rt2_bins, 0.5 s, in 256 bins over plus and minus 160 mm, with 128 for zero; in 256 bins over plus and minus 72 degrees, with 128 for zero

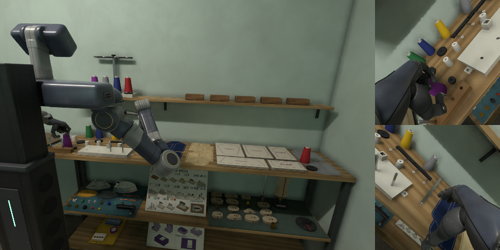R 381 -251 158, 9 2 -100, 98 20 9, 96, tips 15 -12 123, 21 106 124, 4 106 125, -13 107 122, -28 104 102. L 433 294 102, 7 -3 -100, -93 36 -8, 14, tips 17 -26 106, 17 -68 108, 7 -43 74, -10 -40 66, -22 -39 59. Base. Camera -630 -589 522, 96 9 -27, 10 -99 3

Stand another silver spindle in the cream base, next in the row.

0 128 128 128 128 128 128 0 128 128 128 128 128 128 128 128 128 128 128 128 128 128 128 128 132 127 128 128 128 216 128 128 128 128 128 128 128 128 128 128 128 128 128 128 128 128 128 128
